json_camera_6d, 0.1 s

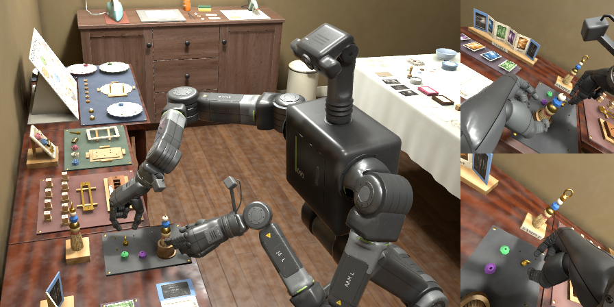R -276 192 1374, -3 89 46, -98 5 -17, 13, tips 15 27 124, 15 67 126, 7 44 74, -10 40 66, -22 39 60. L -139 209 1319, -72 17 68, 59 -37 72, 27, tips 15 -18 124, 15 -76 125, 6 -44 75, -10 -40 66, -21 -39 59. Base. Camera 1708, 4 -87 -48
{"right": {"position": [-0.276, 0.192, 1.374], "rotation": [0.170, 0.454, -0.875, -0.985, 0.049, -0.166], "gripper": 0.013, "thumb": [0.015, 0.027, 0.124], "index": [0.015, 0.067, 0.126], "middle": [0.007, 0.044, 0.074], "ring": [-0.010, 0.040, 0.066], "little": [-0.022, 0.039, 0.060]}, "left": {"position": [-0.139, 0.209, 1.319], "rotation": [-0.373, -0.912, -0.169, 0.590, -0.373, 0.716], "gripper": 0.027, "thumb": [0.015, -0.018, 0.124], "index": [0.015, -0.076, 0.125], "middle": [0.006, -0.044, 0.075], "ring": [-0.010, -0.040, 0.066], "little": [-0.021, -0.039, 0.059]}, "base": [0.000, 0.000, 0.000]}

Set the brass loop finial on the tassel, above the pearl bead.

{"right": {"position": [-0.281, 0.204, 1.378], "rotation": [0.177, 0.482, -0.858, -0.983, 0.053, -0.174], "gripper": 0.013, "thumb": [0.015, 0.027, 0.124], "index": [0.015, 0.067, 0.126], "middle": [0.007, 0.044, 0.074], "ring": [-0.010, 0.041, 0.066], "little": [-0.021, 0.039, 0.059]}, "left": {"position": [-0.139, 0.209, 1.319], "rotation": [-0.372, -0.913, -0.168, 0.592, -0.373, 0.714], "gripper": 0.026, "thumb": [0.015, -0.018, 0.125], "index": [0.016, -0.076, 0.126], "middle": [0.006, -0.044, 0.075], "ring": [-0.010, -0.040, 0.066], "little": [-0.021, -0.039, 0.059]}, "base": [0.000, 0.000, 0.000]}
